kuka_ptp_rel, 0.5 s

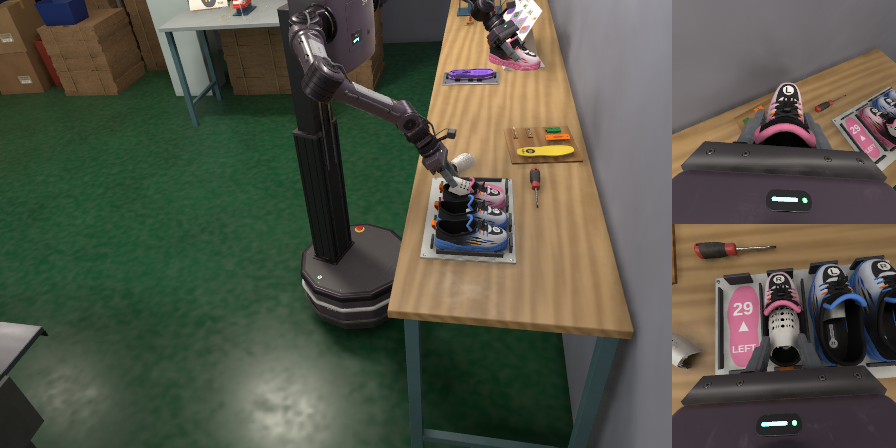R joints 81 52 -120 101 -22 -26 -71, 544 -197 109, 53 16 -83, 30 -95 0, 39. L joints 96 78 -102 114 -35 -17 -77, 596 286 339, 74 -20 -64, -26 -97 0, 53. Torso joints 872. Base. Camera 1051 -1564 1061, -47 65 -60, 85 51 -12

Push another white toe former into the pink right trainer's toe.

R: PTP_REL {A1 -5.38, A2 -1.53, A3 -2.35, A4 -3.88, A5 16.13, A6 -1.56, A7 -7.31}
R: GRIP(48.6)
L: GRIP(41.4)
